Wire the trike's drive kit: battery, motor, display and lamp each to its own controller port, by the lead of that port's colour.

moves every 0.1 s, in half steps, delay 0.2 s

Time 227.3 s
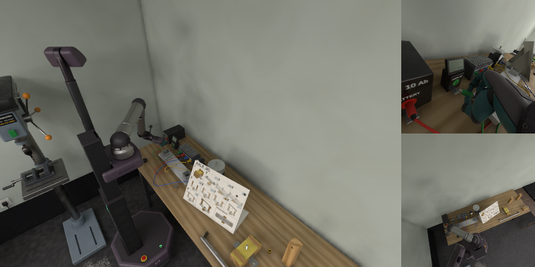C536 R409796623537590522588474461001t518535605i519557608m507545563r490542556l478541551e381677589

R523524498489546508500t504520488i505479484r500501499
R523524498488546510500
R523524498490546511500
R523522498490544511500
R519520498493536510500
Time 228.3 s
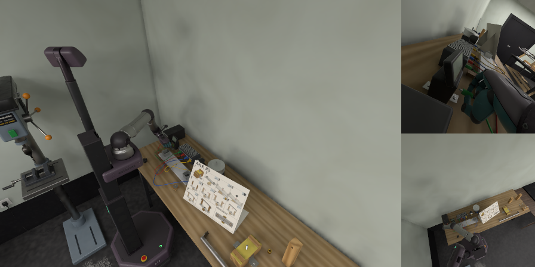C536 R419806622530595490556474422001t519535605i519557608m507545563r490543556l478541551e392700588

hold
R505500503500494500500
R509500504500490500500
R513502506
R513502504
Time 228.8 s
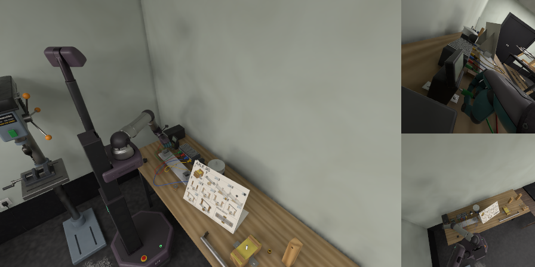C536 R419806622529595490556474422001t519535605i519557608m507545563r490543556l478541551e392700588

R513504500
hold
R504498500
R500492504t502520489
R496488507
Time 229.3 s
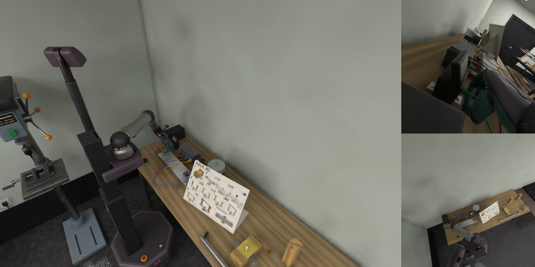C536 R421807623530595491559474423001t518535605i519557607m507545563r490543556l478541551e393701588

R496486507
hold
R498494504
R502500501
R504504500
